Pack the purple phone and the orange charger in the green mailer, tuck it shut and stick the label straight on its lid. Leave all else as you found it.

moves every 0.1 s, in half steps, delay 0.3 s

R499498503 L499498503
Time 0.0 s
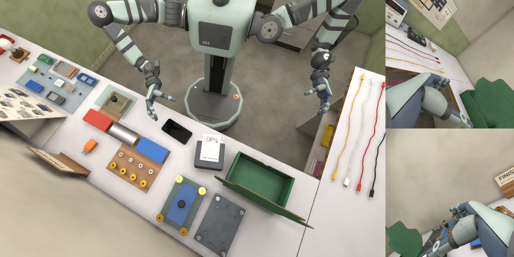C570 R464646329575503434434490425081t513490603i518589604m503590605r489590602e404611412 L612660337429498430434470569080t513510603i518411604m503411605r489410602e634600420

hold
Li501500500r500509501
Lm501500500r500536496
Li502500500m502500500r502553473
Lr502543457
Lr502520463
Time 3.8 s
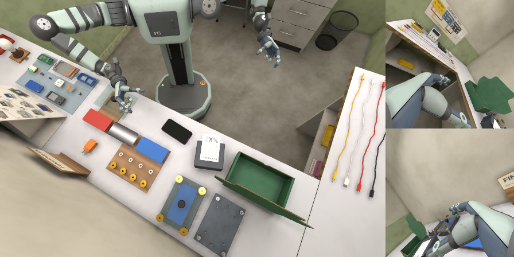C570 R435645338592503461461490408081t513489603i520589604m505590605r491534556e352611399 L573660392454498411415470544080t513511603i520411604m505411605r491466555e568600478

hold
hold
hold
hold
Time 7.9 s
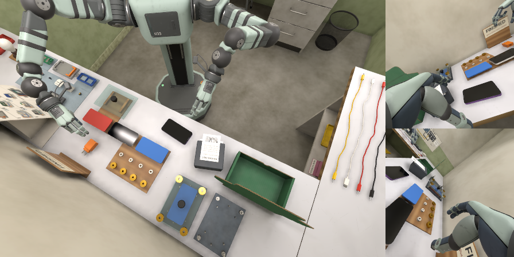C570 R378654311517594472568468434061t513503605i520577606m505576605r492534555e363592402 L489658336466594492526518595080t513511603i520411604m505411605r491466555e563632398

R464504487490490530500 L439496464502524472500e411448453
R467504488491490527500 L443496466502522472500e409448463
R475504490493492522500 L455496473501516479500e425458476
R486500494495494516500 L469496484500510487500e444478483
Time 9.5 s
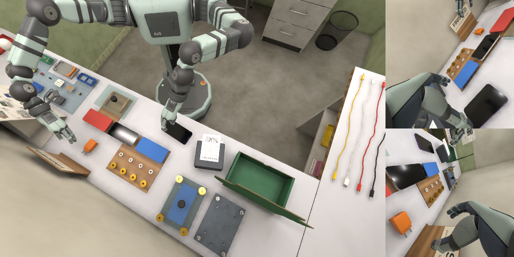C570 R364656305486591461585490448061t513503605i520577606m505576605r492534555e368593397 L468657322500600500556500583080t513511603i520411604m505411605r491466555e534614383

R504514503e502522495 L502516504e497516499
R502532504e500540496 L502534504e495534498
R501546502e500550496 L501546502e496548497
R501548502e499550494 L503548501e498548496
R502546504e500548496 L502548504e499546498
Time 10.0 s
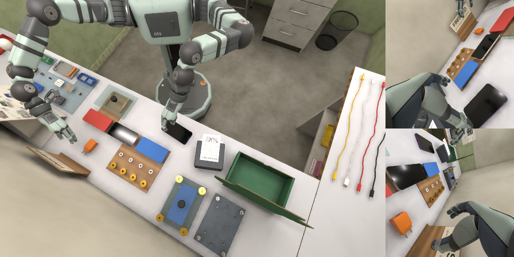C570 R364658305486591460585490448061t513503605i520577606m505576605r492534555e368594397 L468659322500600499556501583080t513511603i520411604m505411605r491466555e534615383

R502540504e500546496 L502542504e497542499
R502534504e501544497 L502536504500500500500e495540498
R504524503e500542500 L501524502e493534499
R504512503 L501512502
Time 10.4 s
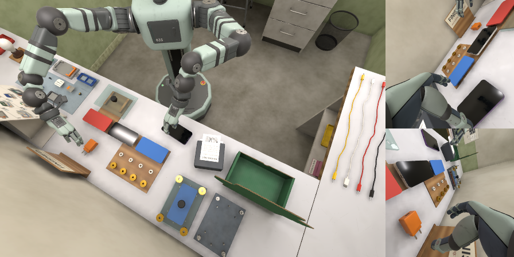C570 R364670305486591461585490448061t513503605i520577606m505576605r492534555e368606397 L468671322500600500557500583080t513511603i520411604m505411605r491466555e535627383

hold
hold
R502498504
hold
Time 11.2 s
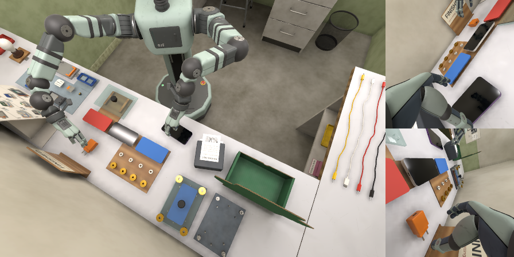C570 R364674305486591461585490448061t513503605i520577606m505576605r492534555e368611397 L468675322500600500556500583080t513511603i520411604m505411605r491466555e534631383

R510558506t500502500m500498500 L500560500
R507558505t500512499i500495500m500494499r500500498 L500560500
R505548504t500501500i500499500m500501500r500500501 L501550502
R505536504t500506500i500497500m500498500r500500499 L502540504e502530495
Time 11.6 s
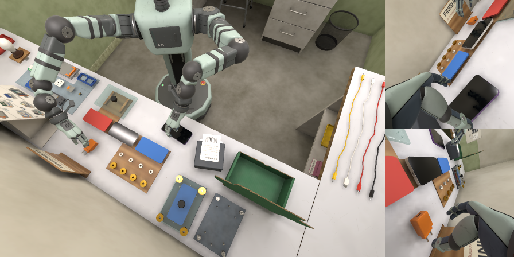C570 R365681306486591461585490448056t513505605i520574606m505573605r492534555e368613395 L468682322500600500557500582080t513509603i520412604m505411605r491466555e536636382

R505526504t500495500i500501500m500503501r500500501 L502528504
R502516504m500502500 L501518502
R501508502 L501510502
R501502502
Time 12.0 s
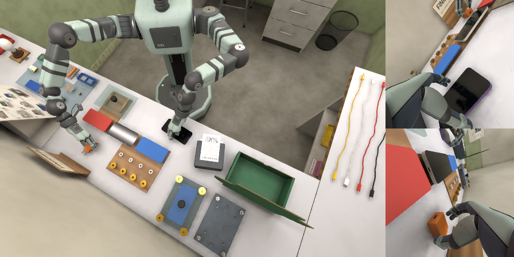C570 R366691306486591461585490448047t513511605i520571606m505570605r492534555e368616393 L468693322500600500557500582080t513510603i520412604m505411605r491466555e537642381

hold
Rt500499500
Lm500501500
hold
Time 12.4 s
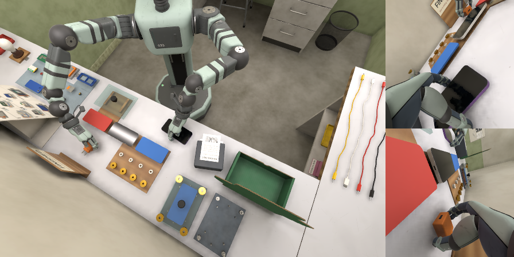C570 R366693306486591461585490448054t513506605i520572606m505573605r492534555e368617393 L467694322500600499557501582080t513510603i520412604m505411605r491466555e537642381

hold
hold
Lm501501501
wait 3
L501502502m500502500
L501504502
L501506502
L502508504
hold
hold
Lm501502501
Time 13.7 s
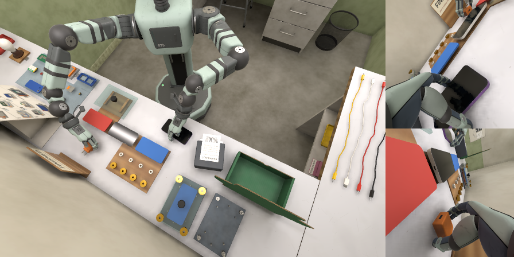C570 R366693306486591461585490448054t513506605i520572606m505573605r492534555e368617393 L467694322500600499557501582080t513510603i520412604m505412605r491466555e537643381

Lt500499500
hold
Rt500503500i500499500m500496500 Lt500492502i500507501m500505501
Rt500505500i500497500m500495500 Lt500490502i500508501m500506501
Rm500495500 Lt500491501i500507501
Rt500504500i500497500m500495500 Li500501500
Rt500504500i500496500m500495500 Li500499500m500506500
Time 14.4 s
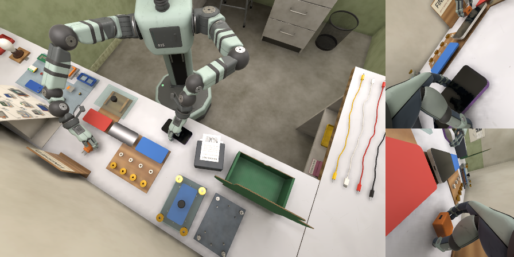C570 R366693306486591461585490448049t513508605i520571606m505570605r492534555e368617393 L467694322499600499557501582080t512507604i520418605m505412605r491466555e537643381

Rt500504500i500496500m500495500 Lt500493500
Rt500504500i500495500m500495500 Lm500506500
Rt500504500i500495500m500495500 Lt500493500m500506501
Rt500499500i500494500m500499500 Lt500496500m500507501
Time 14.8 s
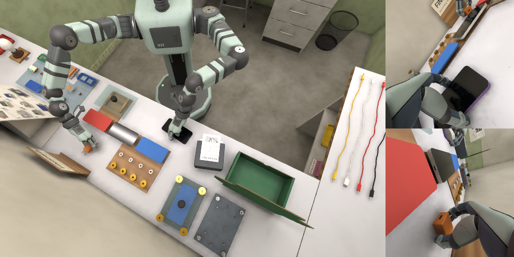C570 R366693307486591461585490448039t513513605i520566606m505564605r492534555e368617393 L467694322500600500557500582073t512502604i520418605m505415604r491466555e537642381

Ri500494500 Lt500498500
Rt500506499i500497499m500497499 Lm500502500
Rt501520496i499493498m500491497r500500498 Lt501486501i500506501m500506501r500500499
Rt503530492i499488497m499487496 Lt502474498i499512501m500511500r500500497
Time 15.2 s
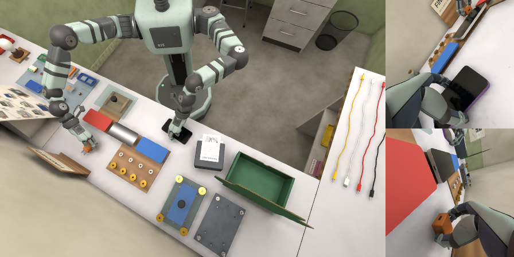C570 R366693306486591461585490448037t513512605i520561606m505562606r492534555e368617393 L467694322500600500557500582069t512500604i520418605m505418605r491466555e537642381

Rt503531490i499486496m499486495r500500497 Lt502464495i499516501m500517499
Ri499484496m499485495
Rm500484495r500500498 Li499516501m500517499r500500498
Rr500500498 Lr500500498
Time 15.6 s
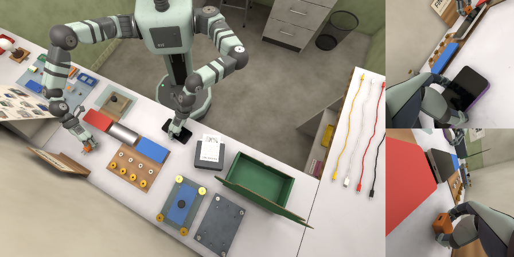C570 R366693307486591461585490448032t513516604i520561605m505561605r492534553e368617393 L467694322500600500557500582065t512498604i520420606m505419605r491466553e537642381

Rt503530490r500500498 Lr500500498
Lr500500498
Rr500500498
Lr500499498
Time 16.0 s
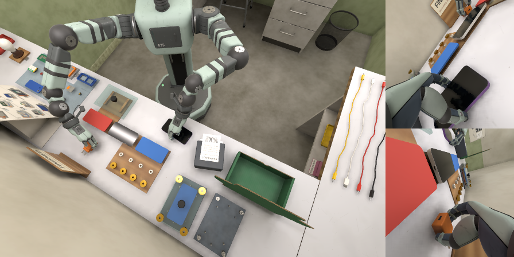C570 R366693306486591461585490448032t513516604i521560605m506561605r492534550e368617393 L467694322500600500557500582065t512497604i520420606m505419605r491466550e537642381

R503500501
Rr500501498
Lr500499499
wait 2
R502490499t504530490r500501500 L503504501
R503480501 L503498501
R505460502499498503500 L501486502
R510440506 L502472504
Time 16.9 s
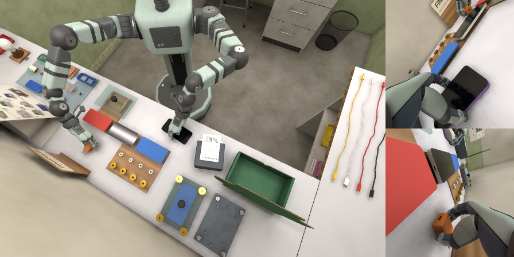C570 R366693306486591461585490448032t513516604i521560605m506561605r492535547e368617393 L467694322500600500557500582065t512497604i520420606m505419605r491464548e537642381

R516416510498496501500 L505452504
R525404514497494499500 L507438505496500502500
R538406517498492501500 L507428505495498503500e501472506
R553416520496490502500 L510422506495496503500e502472508
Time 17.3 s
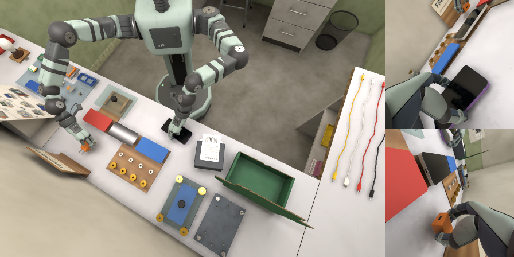C570 R367683306486591460585491449032t514516604i521560605m506560605r492536547e370610396 L468691322500600500557500582065t512497604i520419606m505419605r491464548e536639382

R571432525496486502500 L519426506495496503500
R585446531496484502500 L526434507493496504500
R595454532495484503500 L535444511489494505500
R598458533494484501500 L544454516486492507500
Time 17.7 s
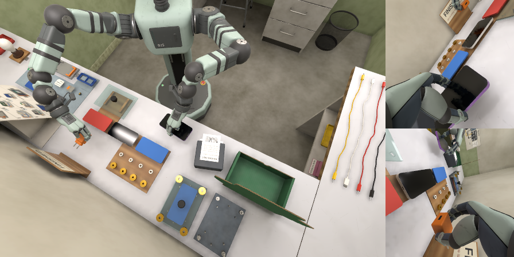C570 R376665310488590457589490455032t514516604i521560605m506560605r492536547e375600403 L469676323499600497556504583065t512497604i520419606m505419605r491464548e538632384

R599464535494484501500 L556468517482488509500
R596472534495484503500 L563478517480488510500
R598482533495482503500 L569486521480488510500
R598492533496482500500 L572488522479488511500e572534549
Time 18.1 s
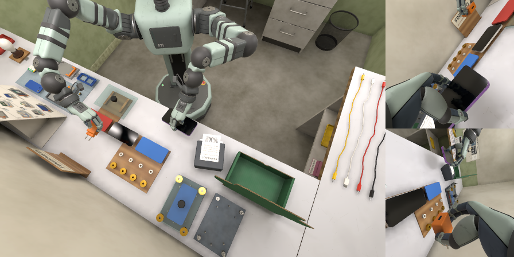C570 R396655316492588453593490466032t514516604i521560605m506560605r492536547e386591410 L477665324495599488551513585065t512497604i520419606m505419605r491464548e548630390

R599502535496484500500 L570490523479486511500
R599512535494484501500 L572490522479486511500
R599520535495482503500 L569490521478486509500
R596526534495482503500 L569490521478488509500
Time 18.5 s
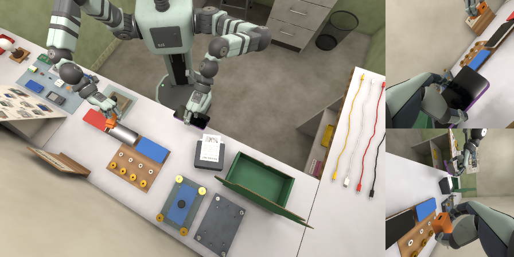C570 R417652323497586449597490478032t514516604i521560605m506560605r492536547e396587414 L491662328489595472541530586065t512497604i520420606m505419605r491464548e563636401

R595532532494484501500 L564490519480488510500
R590530531496486500500 L556492518482488509500
R568522524496488502500 L539492514487492505500
R542514517498492501500 L522496509492496502500
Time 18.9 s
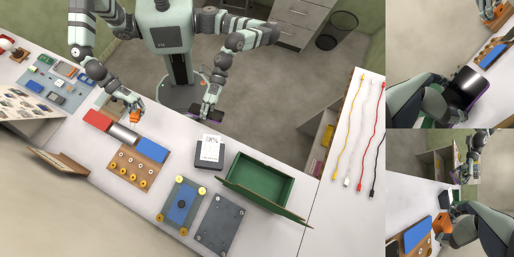C570 R438657330502584445599491491032t514516604i521560605m506560605r492536547e407586415 L506660331486589456530546583065t512497604i520420606m505419605r491464548e575643416

R518508509499496498500 L509496504496498502500
R503502505499498498500
hold
hold
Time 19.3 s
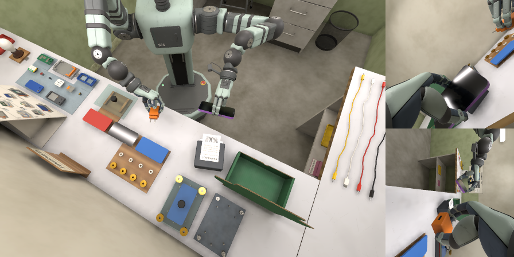C570 R452661334506583444600492498032t514516604i521560605m506560605r492536547e413587415 L514659333485584448524554581065t512497604i520420606m505419605r491464548e579645423

hold
hold
R496498502 L496496502
R495498503 L494496501
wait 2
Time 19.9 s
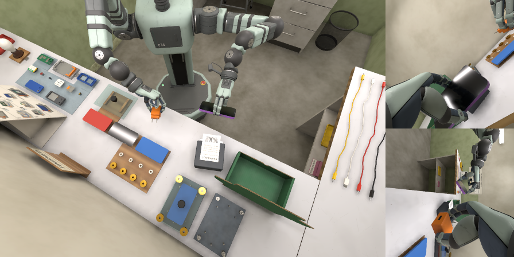C570 R452662335506582444600491499032t514516604i521560605m506560605r492536547e412587415 L515659333485584448523554581065t512497604i520420606m505419605r491464548e579645423

hold
hold
B501503499
B502508497
B503514495
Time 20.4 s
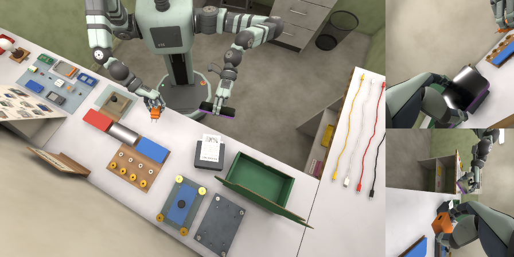C570 R451662335506582444600491499032t514516604i521560605m506560605r492536547e412586415 L514659333485584448523554581065t512497604i520420606m505419605r491464548e578645423

B503520493
B504526491
B506532489
B507537487
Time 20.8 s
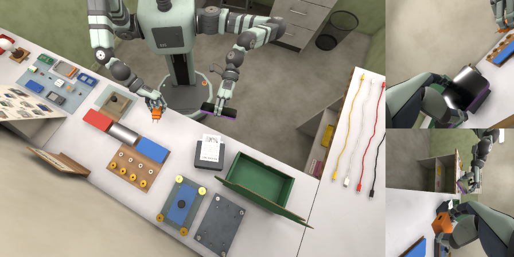C570 R454662334506582444600491498032t514516604i521560605m506560605r492536547e415586415 L516659332484584448524554580065t512497604i520420606m505419605r491464548e581645421

R500500500 B508541485
B509546483
B510550481
B511554480
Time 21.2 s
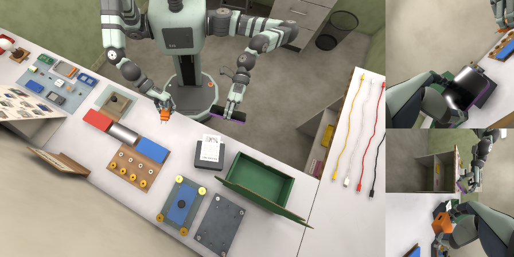C570 R465662331504582443599491494032t514516604i521560605m506560605r492536547e430587414 L528659327482584449527554579065t512497604i520420606m505419605r491464548e597645413

B512557480
B512561478
B513563477
B513565476
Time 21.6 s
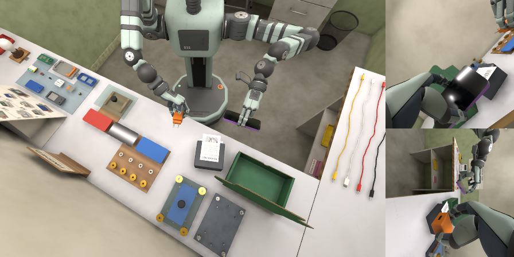C570 R480662327500582443599491488032t514516604i521560605m506560605r492536547e450587411 L542659318479584450532554578065t512497604i520420606m505419605r491464548e616645401

L499498503 B514566476
B514569475
B514568476
B514569475
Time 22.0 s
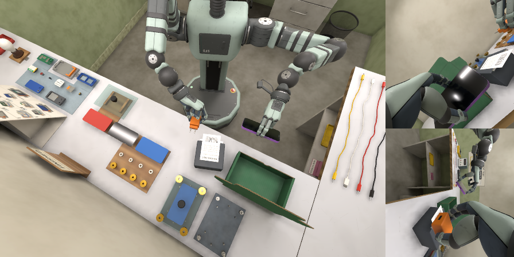C570 R496662321497582443598491482032t514516604i521560605m506560605r492536547e468587408 L557659309476584451537554576065t512497604i520420606m505419605r491464548e633645389

B514568475
B514568475
B513566477
B513564477
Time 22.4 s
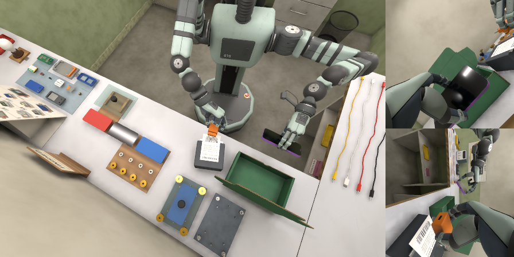C570 R514662313493582444596491475032t514516604i521560605m506560605r492536547e493587401 L575659296472584453542554573065t512497604i520420606m505419605r491464548e656645370

B512561478
Ri497484495m499484493 B512558479
B511556480
B510552481
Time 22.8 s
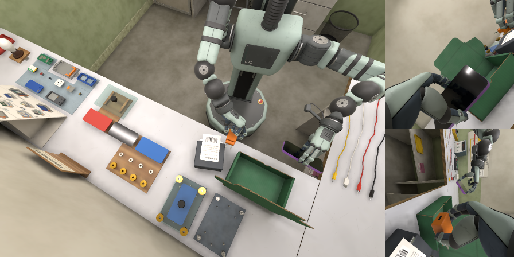C570 R532662304489582445594491468032t514516604i521560605m506560605r492536547e517587394 L591659283469584455547554570065t512497604i520420606m505419605r491464548e678645351

B509548483
B509543484
B508538486
Rt501531490i498485496m498486494 B506532488
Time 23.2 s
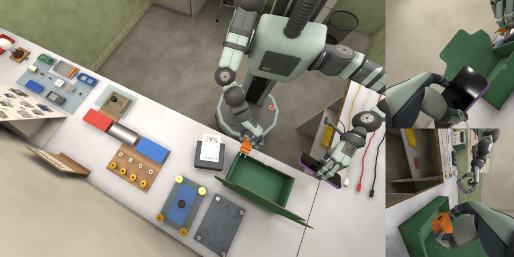C570 R545662295485582445592491462032t515515605i520560605m506559605r492536547e536587386 L603659271467584457551554567065t512497604i520420606m505419605r491464548e694645333

B505527490
B504522492
B503517494
B502510496
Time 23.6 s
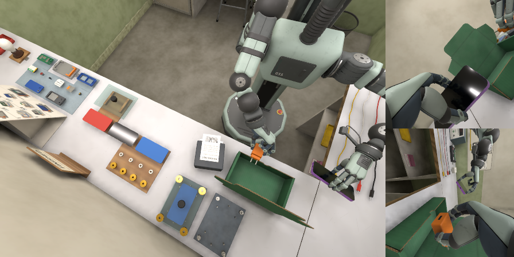C570 R555662289483582446591491459032t514515605i519560605m505559605r492536547e551586378 L612659262465584459554554564065t512497604i520420606m505419605r491464548e707645318

B501504498
hold
hold
hold
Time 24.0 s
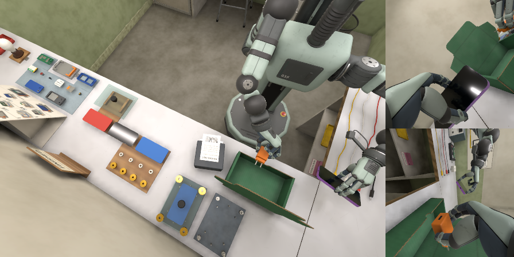C570 R558662287482582446590491457032t514515605i519560605m504559604r492536547e555586377 L614659259464584459555554564065t512497604i520420606m505419605r491464548e710645314

Rt500531490i500485496
hold
hold
hold
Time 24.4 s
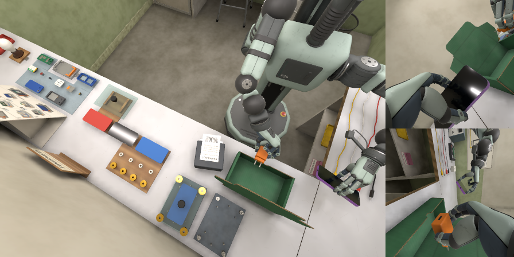C570 R557662287482582446590491457032t514515605i519560605m504559604r492536547e555586376 L614659259464584459555554564065t512497604i520420606m505419605r491464548e710645314

R504504487502500499500
R509510464505500497500
R516520434511500495500
R523530412512500492500
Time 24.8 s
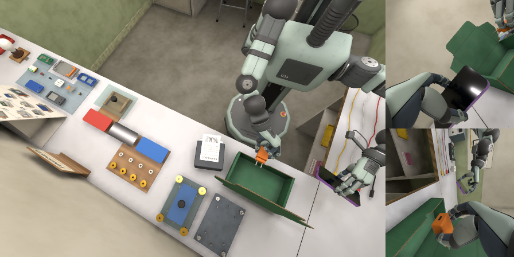C570 R557662287482582446590491457032t513515605i520560605m505560605r492536547e555587376 L614659259464584459555554564065t512497604i520420606m505419605r491464548e710645314

R526534401513500491500
R525536404513500491500
R521548422508500494500 Li500517501m499517499r500499499
R515560445505500497500
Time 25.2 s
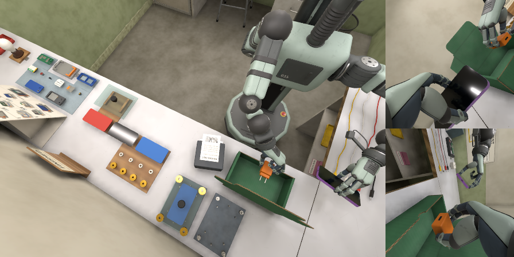C570 R562668268487588454590491457032t513515605i520560605m505560605r492536547e552598360 L614659259464584459555554564065t512497604i520420606m505419605r491464548e710645314

R510564468
R507564483
R505554493
R504540498
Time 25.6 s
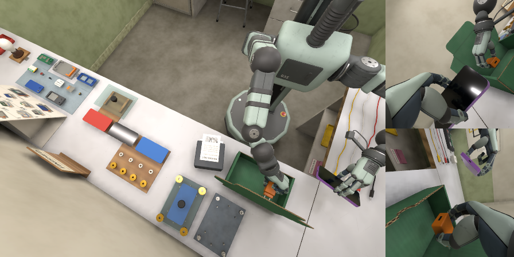C570 R566679256490591460589491456032t512515604i520560605m505560605r492536547e550610349 L614659259464584459555554564065t512497604i520420606m505419605r491463547e710645314

R500526500
R501514502
R499506503
hold
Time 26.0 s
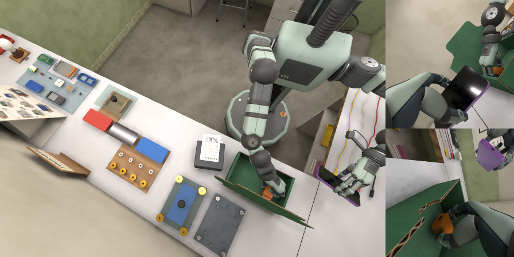C570 R567690254490591460589491456032t512515604i520560605m505560605r492536547e550618344 L614659259464584459555554564065t512497604i520420606m505419605r491463547e710645314

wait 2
Rt501516497i499492499m500492498
Rt499500500i500499500m500499500
Rt500499500i500501500m500501500
hold
